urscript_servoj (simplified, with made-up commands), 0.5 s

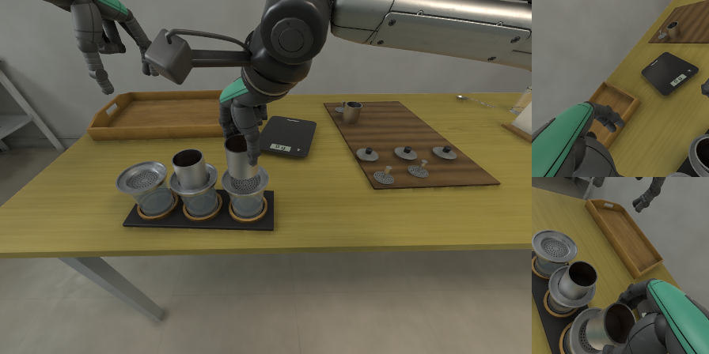R joints 126 30 -87 109 78 -72 52, 529 39 323, 2 -1 -100, 86 51 1, 49, tips 15 15 124, 24 80 125, 6 78 125, -10 43 56, -22 42 50. L joints 127 57 -77 96 90 -82 21, 601 225 418, 1 0 -100, -94 34 -1, 74, tips 15 -2 125, 24 -91 126, 6 -92 125, -10 -40 66, -21 -39 59. Torso joints 101. Base. Head 0 24. Camera 238 0 529, 73 0 -68, 0 -100 0
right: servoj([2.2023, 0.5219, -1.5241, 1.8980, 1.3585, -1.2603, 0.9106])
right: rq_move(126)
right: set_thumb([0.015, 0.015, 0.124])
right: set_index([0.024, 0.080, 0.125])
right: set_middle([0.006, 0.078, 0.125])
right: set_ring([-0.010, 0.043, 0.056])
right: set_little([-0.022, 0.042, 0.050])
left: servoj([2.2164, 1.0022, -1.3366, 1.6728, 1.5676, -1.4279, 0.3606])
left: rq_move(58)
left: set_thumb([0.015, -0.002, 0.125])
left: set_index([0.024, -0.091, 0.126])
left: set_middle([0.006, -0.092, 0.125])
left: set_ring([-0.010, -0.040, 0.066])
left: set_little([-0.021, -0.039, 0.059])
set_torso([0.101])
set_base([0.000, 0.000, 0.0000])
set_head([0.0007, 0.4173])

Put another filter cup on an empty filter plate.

right: servoj([2.1700, 0.5350, -1.5444, 1.9264, 1.3140, -1.2383, 0.9315])
right: rq_move(165)
right: set_thumb([0.016, 0.030, 0.122])
right: set_index([0.023, 0.071, 0.124])
right: set_middle([0.006, 0.072, 0.124])
right: set_ring([-0.010, 0.044, 0.056])
right: set_little([-0.022, 0.042, 0.051])
left: servoj([2.2166, 1.0030, -1.3364, 1.6738, 1.5677, -1.4279, 0.3609])
left: rq_move(56)
